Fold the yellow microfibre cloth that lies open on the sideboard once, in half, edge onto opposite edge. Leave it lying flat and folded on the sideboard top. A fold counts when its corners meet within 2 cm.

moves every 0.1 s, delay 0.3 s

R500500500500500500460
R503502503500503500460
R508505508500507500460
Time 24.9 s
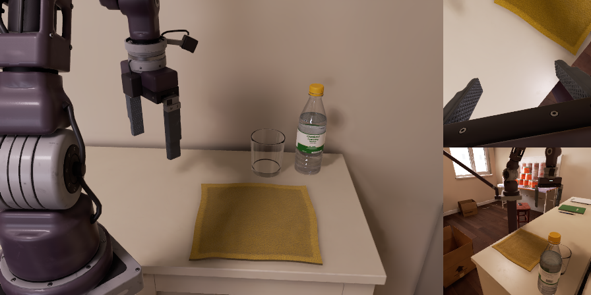C531 R468600424500600500566500425110e452488384

R514509513500512500500
R518512517500516500500
R520514519500519500460
R520515518501520500460
R519516517501519499500
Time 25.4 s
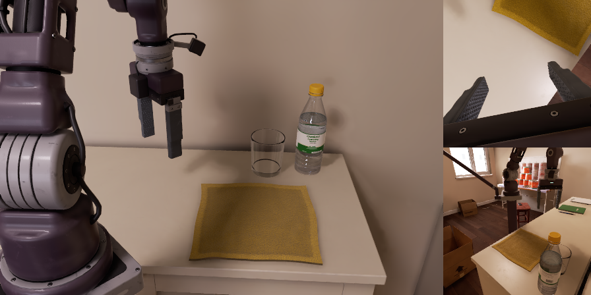C531 R471603427500600500558500418080e453490388

R518517516501519499500
R517518516500519500500
R516519515500520500500
R514520515500520500500
R514520513501519499500
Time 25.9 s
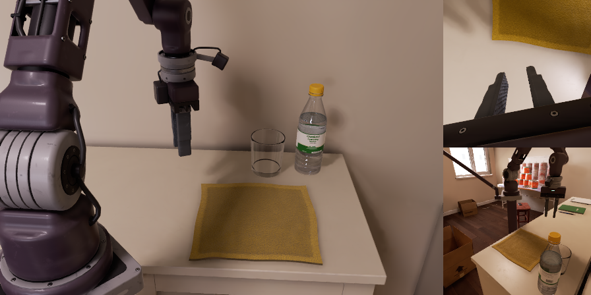C531 R480610435500600500529500404030e456498398

R514525514501516499500
R516533515501511500500
R516537515500506500500
R514536512
R509531509
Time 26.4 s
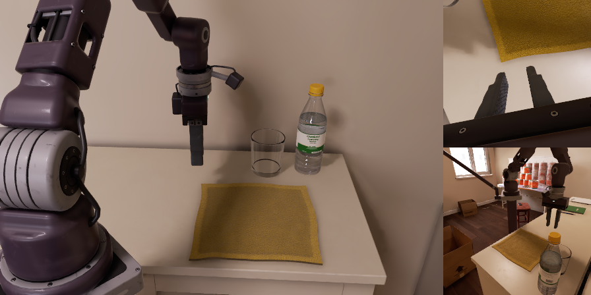C531 R487621442500600500500500400030e459508407

R506524506
R504514504
R502506502
R500502501
hold
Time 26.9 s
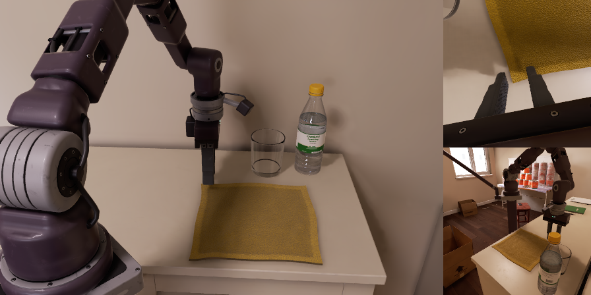C531 R492636447500600499496499400030e465522416

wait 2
R499501499
R498502497
R498503496
R498503496
R497504496
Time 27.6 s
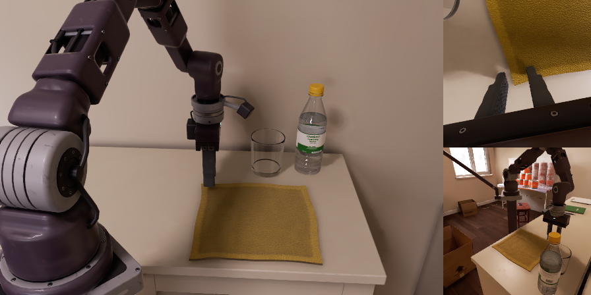C531 R492637447500600500496500400030e465524416

R497504497
R497504497
R498503497
R498504498
R499505499
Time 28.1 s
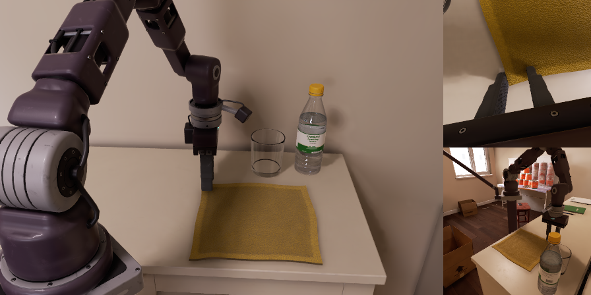C531 R491638445500600500496500400030e465524416

R500507500
R501507500
R501507500
R500500500
hold
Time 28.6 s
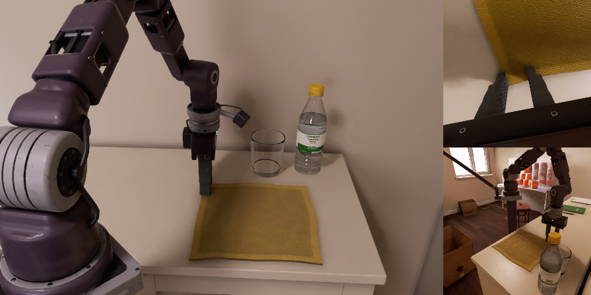C531 R490641445500600500496500400030e465525417

R500500500
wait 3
R500501500500500500490
R500502500500500500490
R500502500500500500490
hold
R500501500500500500490
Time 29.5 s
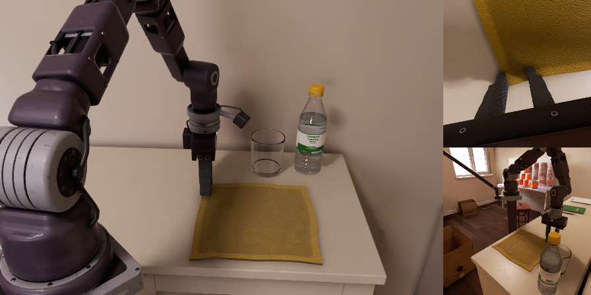C531 R491641445500600500496500400030e465525417

R500502500500500500490
R500502500500500500494
R500502500500500500495
hold
hold
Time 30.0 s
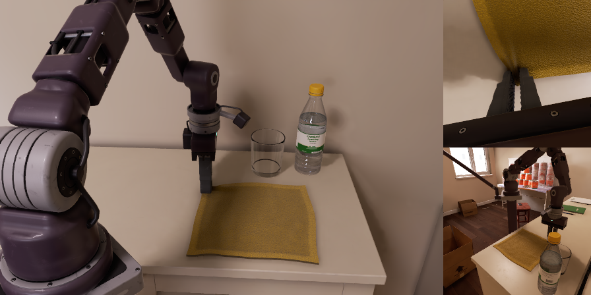C531 R491641445500600500496500400005e465525417

R500490499
R500477497
R500461493
R500454487
R499454476
R497461466
R494473456
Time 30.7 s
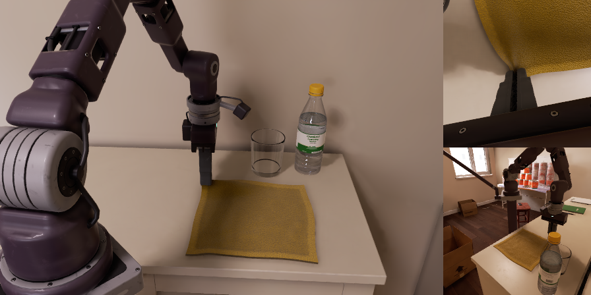C531 R491633443500600500496500400004e464519414

R492485450
R490499447
R490510448
R491519458
R494522467
